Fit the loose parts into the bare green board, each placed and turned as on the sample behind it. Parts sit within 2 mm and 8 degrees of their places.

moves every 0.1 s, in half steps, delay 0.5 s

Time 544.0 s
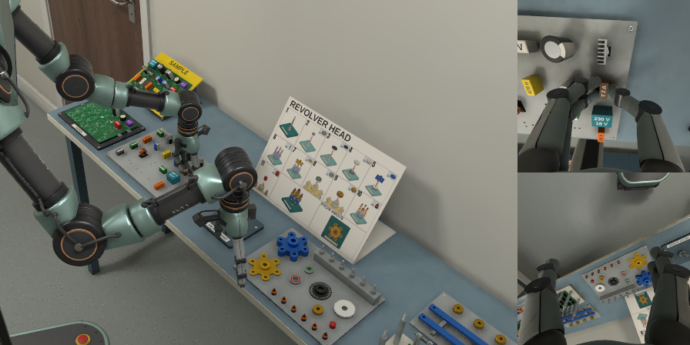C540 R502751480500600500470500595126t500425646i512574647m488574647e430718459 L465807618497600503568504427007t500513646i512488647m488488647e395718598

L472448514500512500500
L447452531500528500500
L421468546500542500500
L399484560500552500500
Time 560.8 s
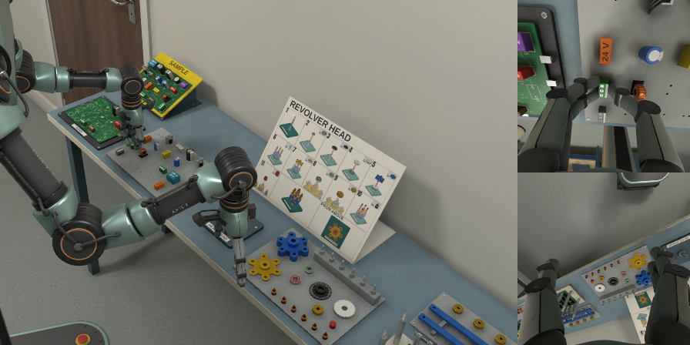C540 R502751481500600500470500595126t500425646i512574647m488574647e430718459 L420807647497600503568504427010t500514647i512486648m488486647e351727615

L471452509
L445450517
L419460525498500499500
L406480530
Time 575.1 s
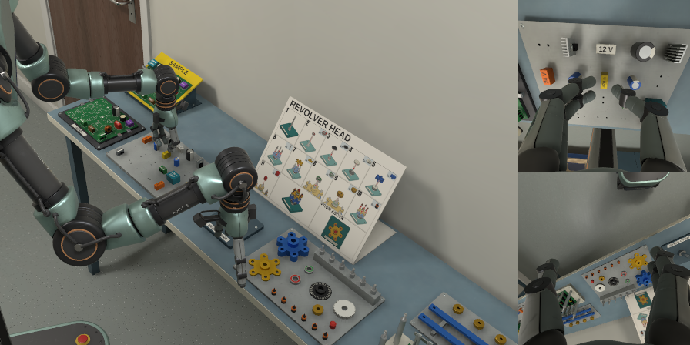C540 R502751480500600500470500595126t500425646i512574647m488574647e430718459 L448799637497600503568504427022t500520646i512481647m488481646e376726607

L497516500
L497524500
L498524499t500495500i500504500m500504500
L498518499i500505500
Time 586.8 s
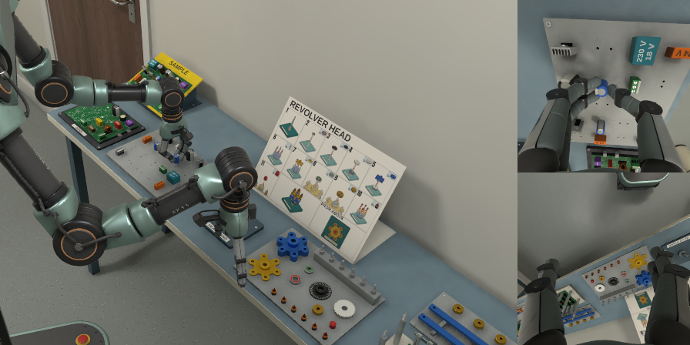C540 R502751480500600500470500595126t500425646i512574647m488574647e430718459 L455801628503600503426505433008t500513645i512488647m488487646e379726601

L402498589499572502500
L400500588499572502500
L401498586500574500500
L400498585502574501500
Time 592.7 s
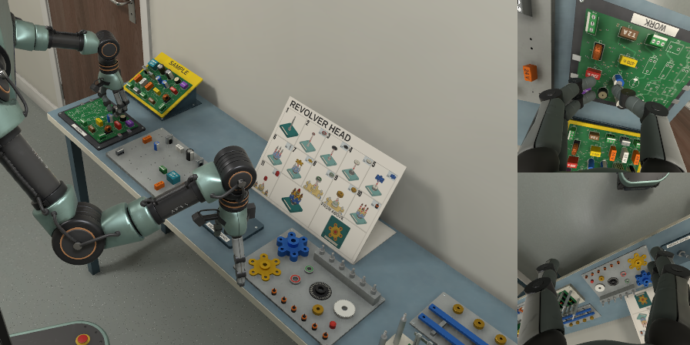C540 R502751481500600500470500595126t500425646i512574647m488574647e430718459 L402796675502600499414502551022t500520646i512481647m488481646e335711640

L572500439501424498500
L552506456501444498500
L529512474500466500500
L510512490500484500500
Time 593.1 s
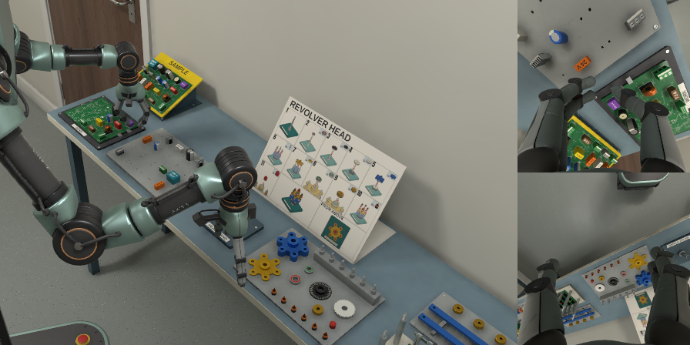C540 R502751481500600500470500595126t500425646i512574647m488574647e430718459 L421796660503600501401503486023t500521646i512481647m488480646e348722627

L500510497
hold
hold
hold
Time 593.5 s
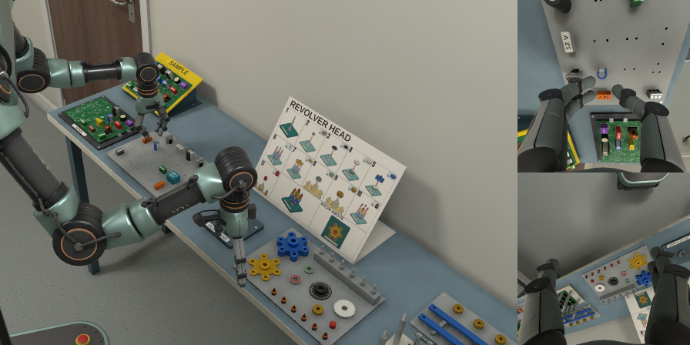C540 R502751480500600500470500595126t500425646i512574647m488574647e430718459 L437797647503600503423504437023t500521646i512481647m488480646e361726616

L498510499
L498520499
L498526499
L497524500t500496500i500504500m500504500
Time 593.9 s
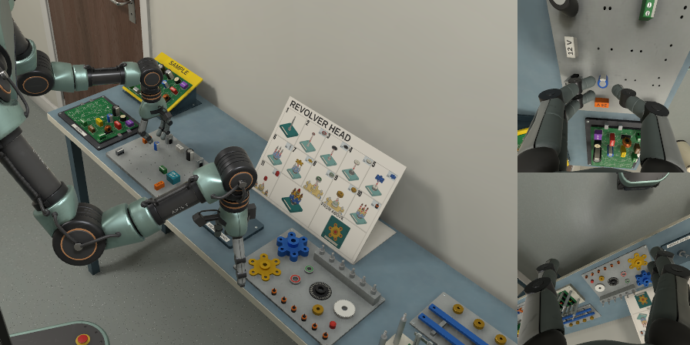C540 R502751481500600500470500595126t500425646i512574647m488574647e430718459 L438799646503600503427504431023t500521646i512481647m488480646e364727614

L499518502t500495500i500505500m500505500
L500510500t500495500i500505500
L498504499t500495500i500505500m500505500
Lt500495500i500505500m500505500
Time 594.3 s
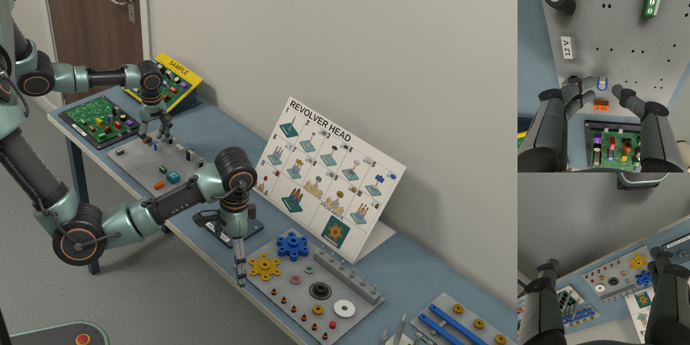C540 R502751480500600500470500595126t500425646i512574647m488574647e430718459 L438802646503600503427504432023t500521646i512481647m488480646e364727614

Lt500495500i500505500m500505500
Lt500501500i500505500m500499500
Lt500497499i500502499m500503499
Lt500493497i500504498m500505498
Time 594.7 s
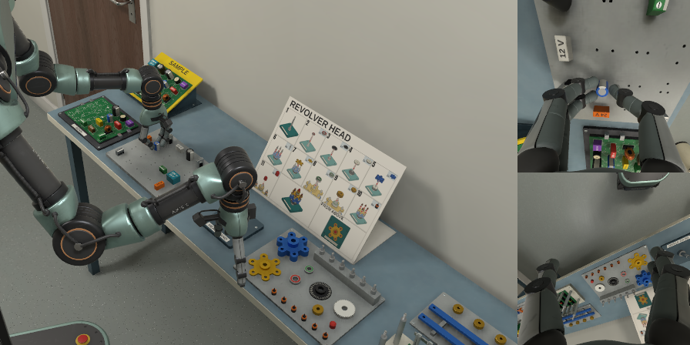C540 R502751481500600500470500595126t500425646i512574647m488574647e430718459 L438805646503600503427504432013t500516646i512485647m488485646e366727613

L497500500t500490496i500504497m500507497
L496500502t500492497i500504498m500506498
hold
hold
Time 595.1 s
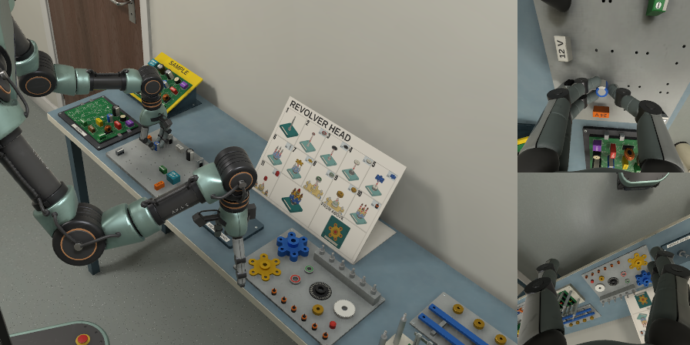C540 R502751480500600500470500595126t500425646i512574647m488574647e430718459 L438805646503600503427504432010t500515646i512489647m488486647e365727613

hold
L498492499i500505499m500507498
L497480500498502499500
L490458507498508499500t500492497i500505498
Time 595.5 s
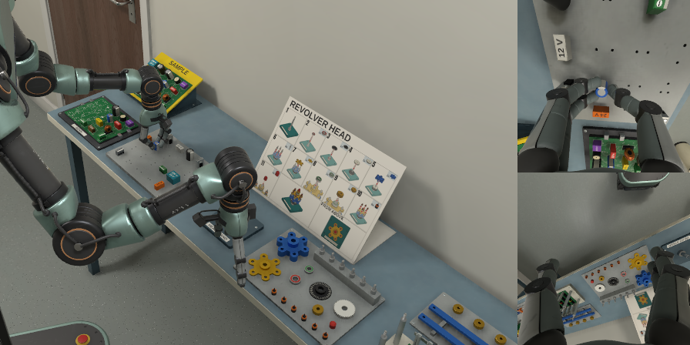C540 R502751481500600500470500595126t500425646i512574647m488574647e430718459 L438806646503600503427504432008t500513646i512489646m488486647e365727613

L479444519500518500500
L455444537500538500500
L435456554500558500500
L416476570499574502500t500491496i500505498m500508497
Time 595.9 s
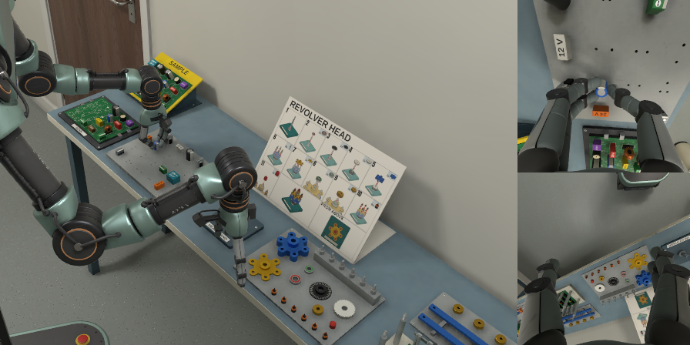C540 R502751481500600500470500595126t500425646i512574647m488574647e430718459 L438805646503600503427504432008t500513646i512489647m488486647e365727613

L407490578499584502500
L403498580499586502500m500509496
L403498580502588501500
L405500579502588501500
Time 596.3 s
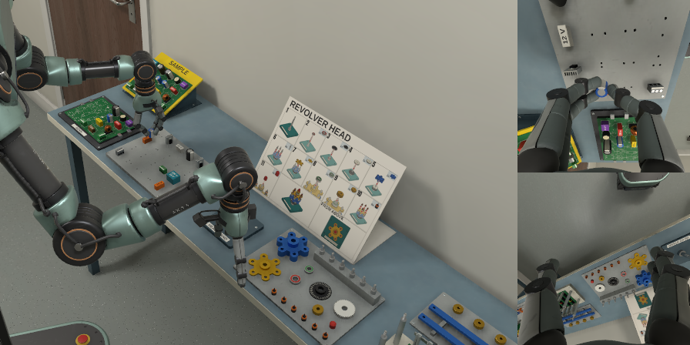C540 R502751480500600500470500595126t500425646i512574647m488574647e430718459 L432795651504600502415504447008t500513646i512489646m488486647e358726618

L405500579502586501500
L414508573500580500500
L424520563500570500500
L447532541502550501500
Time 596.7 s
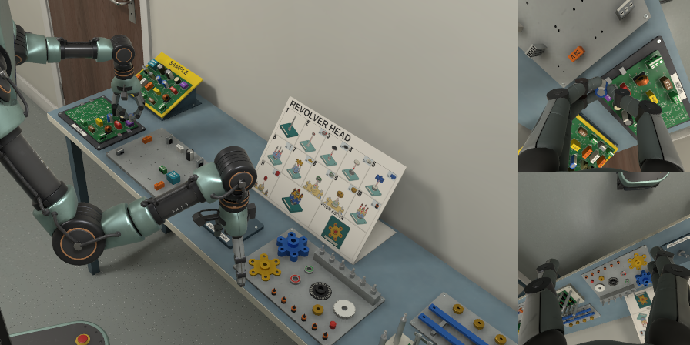C540 R502751481500600500470500595126t500425646i512574647m488574647e430718459 L413793667503600500400503503007t500512645i512490646m488486647e342717633

L467538525502532501500
L487530508
L494516501
hold
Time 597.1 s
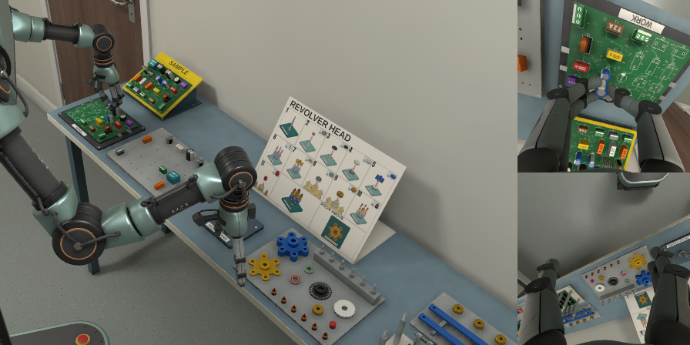C540 R502751481500600500470500595126t500425646i512574647m488574647e430718459 L393795685503600498422503562007t500512645i512490646m488486647e331704645

hold
L498498499
L498498499500502500500
hold
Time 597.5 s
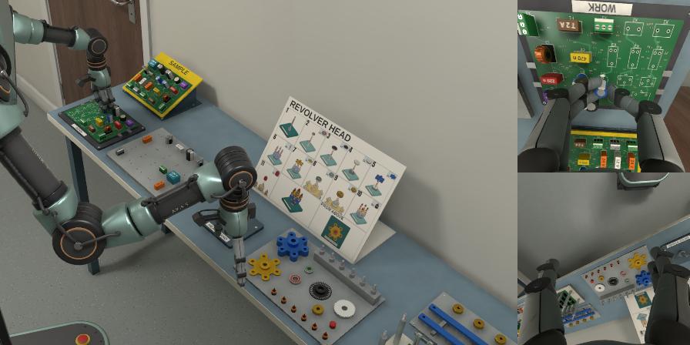C540 R502751481500600500470500595126t500425646i512574647m488574647e430718459 L389801688502600498431503573007t500512645i512490646m488486647e332706644

hold
hold
hold
L500496497
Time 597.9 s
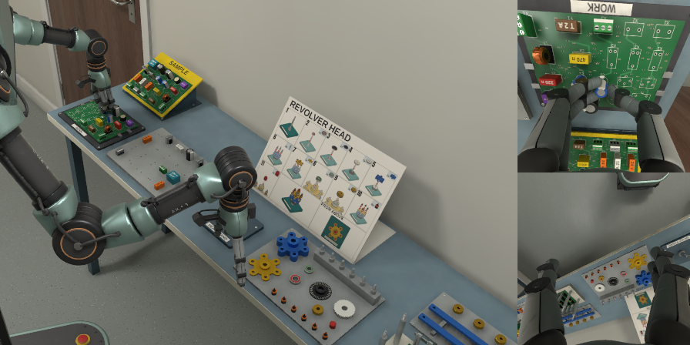C540 R502751481500600500470500595126t500425646i512574647m488574647e430718459 L388802688502600499431502573007t500512645i512490646m488486647e333707644

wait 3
L497504498500494500500
L497510498500488500500
L496510495
L498506496
hold
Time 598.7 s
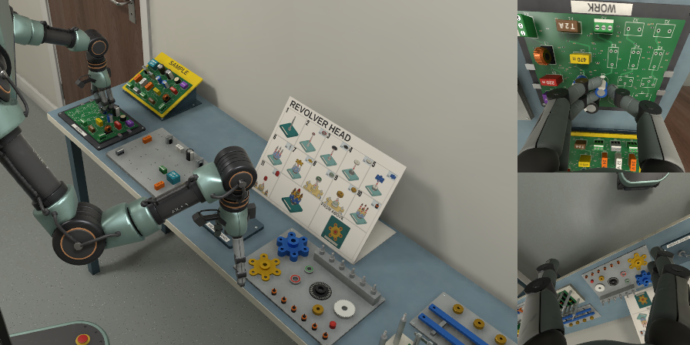C540 R502751481500600500470500595126t500425646i512574647m488574647e430718459 L389802688502600499432502573007t500512645i512490646m488486647e333707644

L501500498
L502500501
L500500503
L496500502
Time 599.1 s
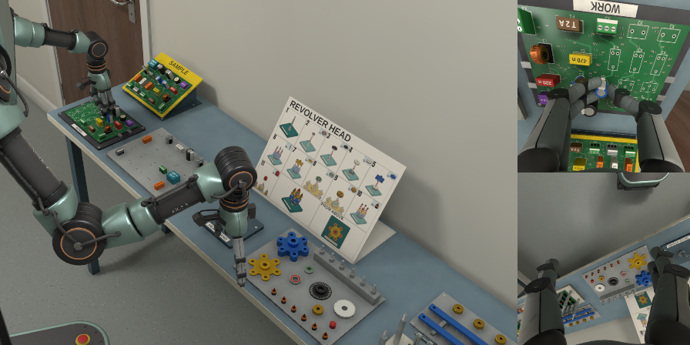C540 R502751481500600500470500595126t500425646i512574647m488574647e430718459 L388803688502600499428502569007t500512645i512490646m488486647e333708643

hold
L497500498
L498502496
hold
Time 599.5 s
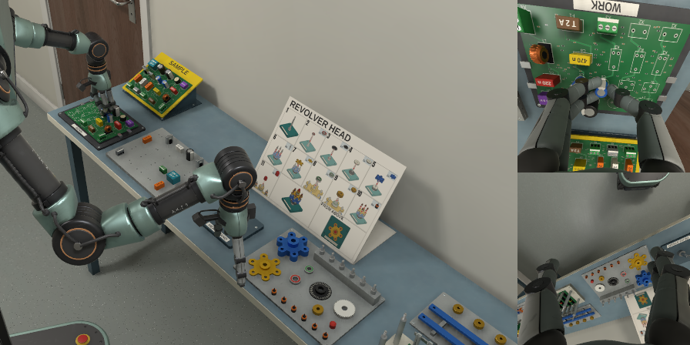C540 R502751481500600500470500595126t500425646i512574647m488574647e430718459 L389804688502600499428502569007t500512645i512490646m488486647e334708643

hold
hold
Lt500496498i500502499m500505498
Lt500501500i500501500m500501500
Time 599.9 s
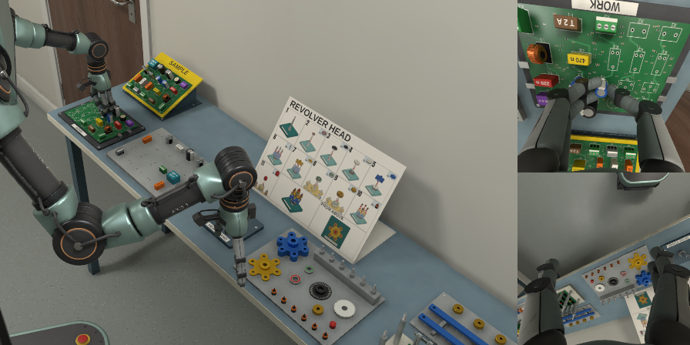C540 R502751481500600500470500595126t500425646i512574647m488574647e430718459 L388805688502600499428502569007t500512645i512490646m488486647e334708643

Lt500501500i500498500m500498500
Lt500502500i500497500m500497500
Lt500503500i500496500m500496500
hold
hold
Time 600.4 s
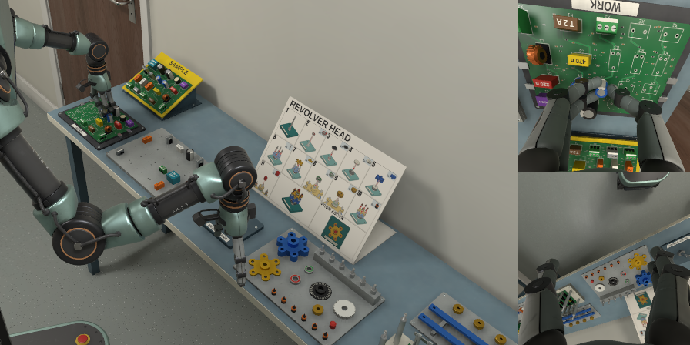C540 R502751481500600500470500595126t500425646i512574647m488574647e430718459 L388805688502600499428502569007t500512645i512490646m488486647e334708642

Lt500501500i500498500m500501500
L498494499t500501500i500498501m500501500
L498486499t500501500
L501472498t500501500i500498500
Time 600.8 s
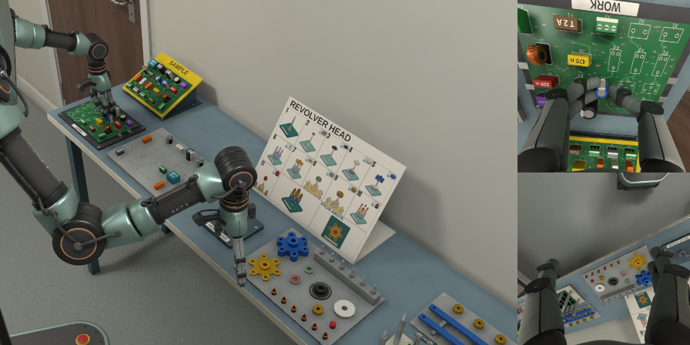C540 R502751481500600500470500595126t500425646i512574647m488574647e430718459 L388805688502600499428502569012t500515645i512487646m488483647e334708642

L502456497i500499500
L517456487t500501500i500499500
L538470476
L570484459
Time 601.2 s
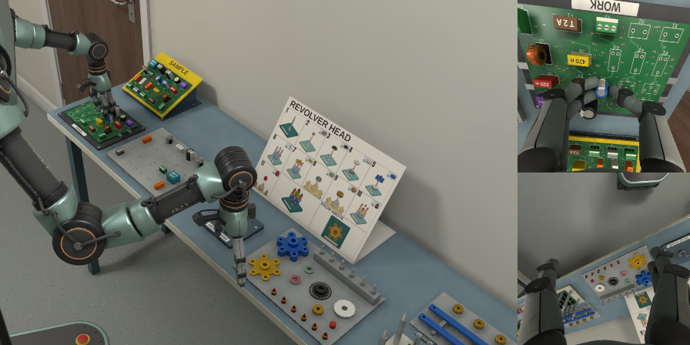C540 R502751481500600500470500595126t500425646i512574647m488574647e430718459 L388804688502600499428502569016t500517645i512485646m488483647e334708643

L599494446498502499500
L616498437498504499500
L626498431
L625496428500504500500
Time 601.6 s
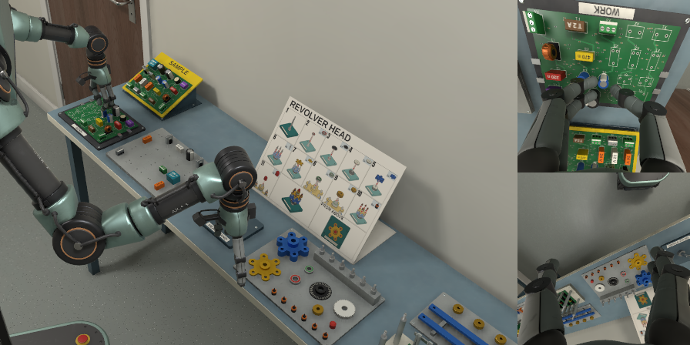C540 R502751481500600500470500595126t500425646i512574647m488574647e430718459 L391797687502600499428502569018t500518645i512483647m488483647e331705645

L624496430501504498500
L617498432500504497500
L607498440
L583500452500502500500
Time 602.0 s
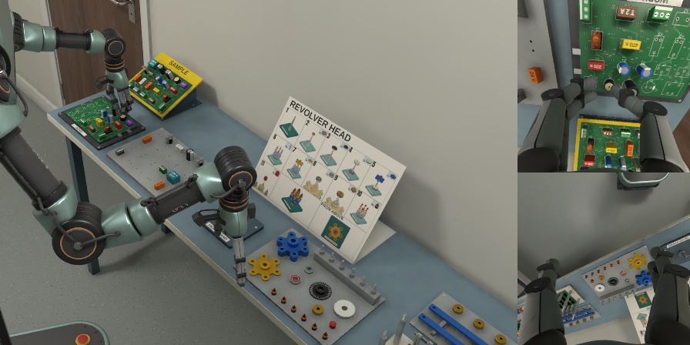C540 R502751481500600500470500595126t500425646i512574647m488574647e430718459 L408796678502600498429503570018t500518645i512483647m488483647e342713639

L551506471500502500500
L523510485
L506508495
L498504499
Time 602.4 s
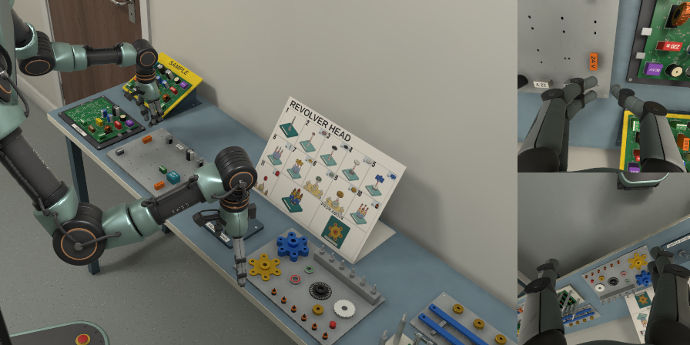C540 R502751481500600500470500595126t500425646i512574647m488574647e430718459 L434796663503600498431504572018t500518645i512483647m488483647e364721627

L497502500
hold
hold
hold
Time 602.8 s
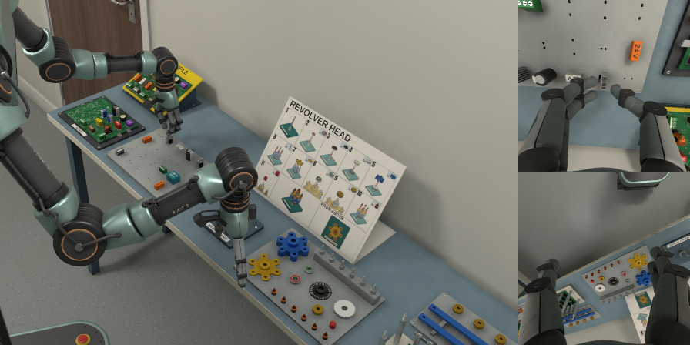C540 R502751480500600500470500595126t500425646i512574647m488574647e430718459 L447797656503600497432504573018t500518645i512483647m488483647e376720622

L497508500
L496518499
L497524498
L498524499t500496500i500504500m500505500
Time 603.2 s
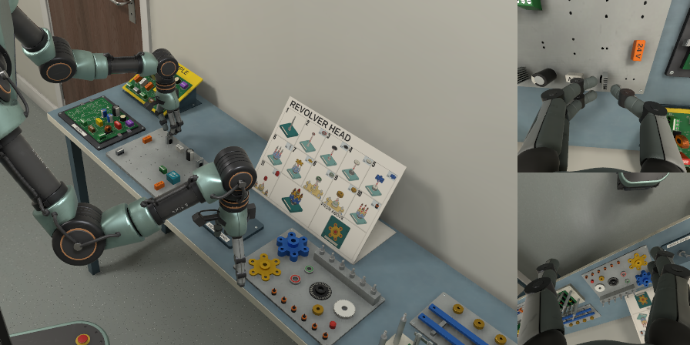C540 R502751481500600500470500595126t500425646i512574647m488574647e430718459 L447798656503600497432504573018t500518645i512483647m488483647e377720622

L500518500t500495500i500505500
L498510499t500495500i500505500m500506500
L498504499t500495500i500505500m500506500
Lt500495500i500505500m500506500
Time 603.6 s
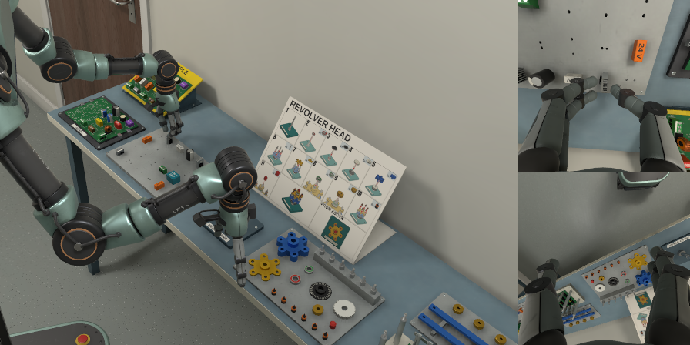C540 R502751481500600500470500595126t500425646i512574647m488574647e430718459 L447800656503600497432504573018t500518645i512483647m488483647e378720621

Lt500499500i500505500m500506500
Lt500497499i500502499m500503499
Lt500494497i500504498m500504497
Lt500490495i500506496m500506496
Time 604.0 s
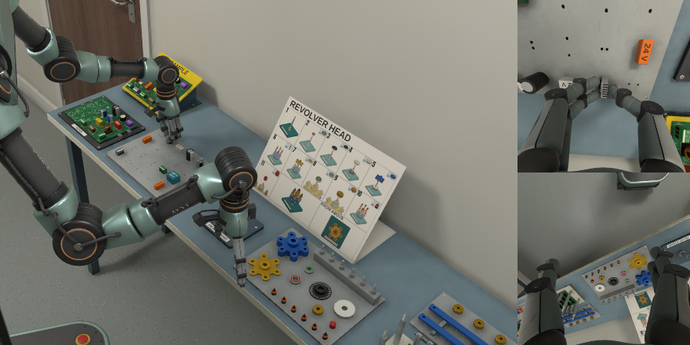C540 R502751481500600500470500595126t500425646i512574647m488574647e430718459 L448805656503600497432504573009t500514645i512488647m488488647e380719621

L497500500i500506497
Li500507497m500507497
L497498500
hold
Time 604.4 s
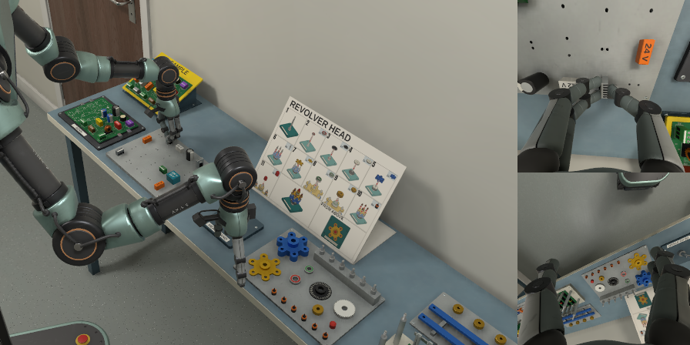C540 R502751480500600500470500595126t500425646i512574647m488574647e430718459 L448805656503600497432504573006t500513646i512490647m488491648e380719621

hold
hold
L497490500
L494478501500498500500
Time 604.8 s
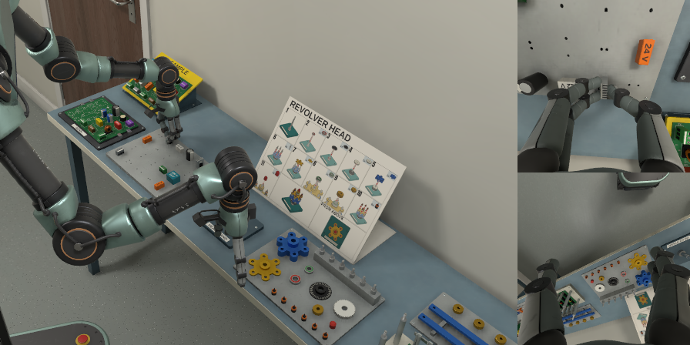C540 R502751481500600500470500595126t500425646i512574647m488574647e430718459 L447805656503600497432504573004t500512645i512490646m488490646e380719621

L486458505500494500500
L476444512500486500500
L453444527500468500500
L427458541500452500500
L408478551500438500500
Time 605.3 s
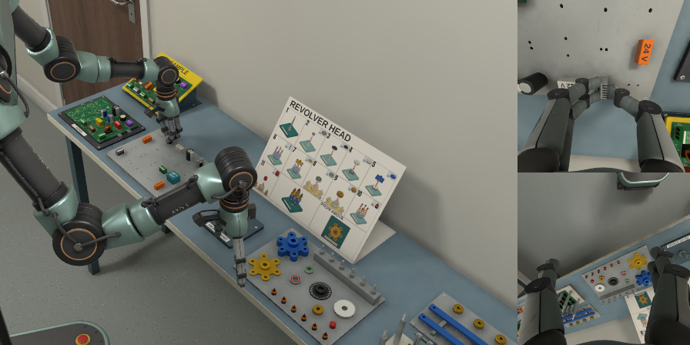C540 R502751481500600500470500595126t500425646i512574647m488574647e430718459 L447804656503600497432504573004t500512645i512490646m488490646e380719621

L398492557500432500500
L390498561499426502500
L392498562500426500500
L394498559500428500500
